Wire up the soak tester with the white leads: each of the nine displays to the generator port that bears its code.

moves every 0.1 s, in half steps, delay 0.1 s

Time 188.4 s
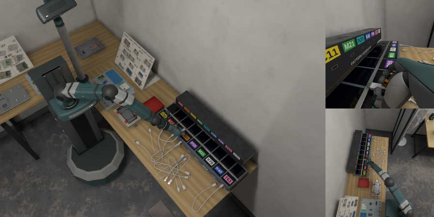C555 R526908483556572540558500419004t518533607i518559608m507545564e413814498

R523462525503498497500i501492496m500501499
R532452533503498495500
R535452536503496495500
R533460535
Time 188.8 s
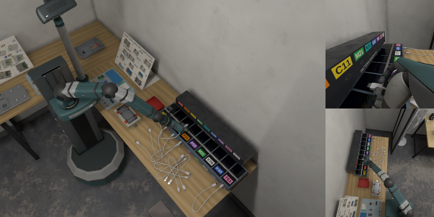C555 R531901489558570543559500419005t518533607i518559608m507545563e413813500

R530474530503496497500
R523490522
R514498514
R506502508
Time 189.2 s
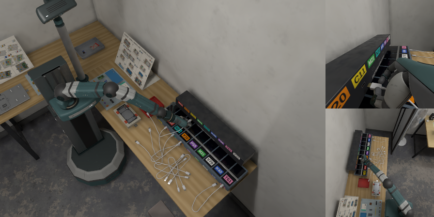C555 R537896494558568545561501421005t518533607i518559608m507545563e414814502

R503502503
hold
hold
hold
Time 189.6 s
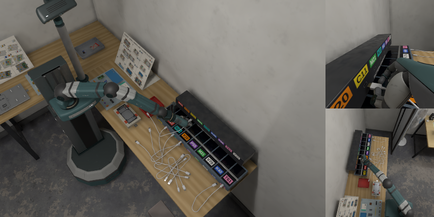C555 R538896495558568545561501421005t518533607i518559608m507546563e414816503

hold
R501498502t501509496i502491495
R504498502497498500500
R505498503
R505498503
R504498505
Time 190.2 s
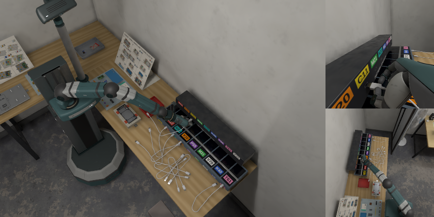C555 R538896495557569545562500421005t518533607i519559608m507545563e414816503

R504500505
R504502502500500500500
hold
R501500502t502511495i502489494
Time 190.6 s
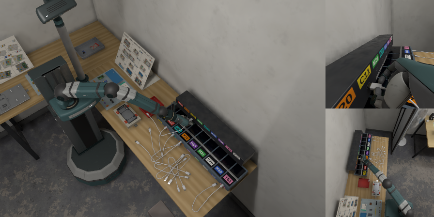C555 R539896496557569545562500422005t518533607i519559608m507545563e415817503

R500496503t502513493i502487492
R501498504t502515492i502486491
R503502503t502517491i503484490
Rt502519489i503482488
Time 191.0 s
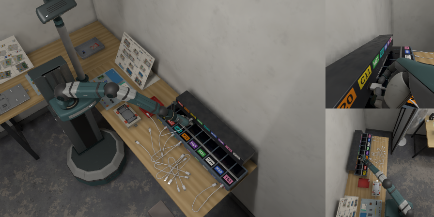C555 R539896496557568545562500422005t518533607i519559608m507546563e415817503

Rt503519489i502482488
hold
hold
hold
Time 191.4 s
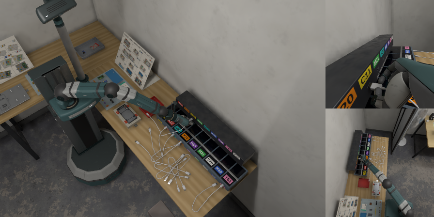C555 R539896496557568545562500422004t517533607i518559608m507546563e415817504

R504500502501500502500
R507500502503500503500
R507500502503502503500
R508500504
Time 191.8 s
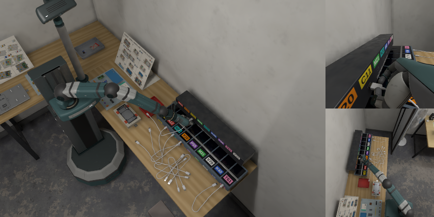C555 R540896497556569546562501422004t517533607i518559608m507546563e415818504

hold
R505500503500500500500
hold
hold
R507500505
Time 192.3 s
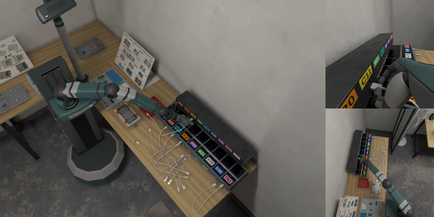C555 R540896497556569546562503421004t517533607i518559608m507546563e415818504

hold
R508500506
R509500508
hold
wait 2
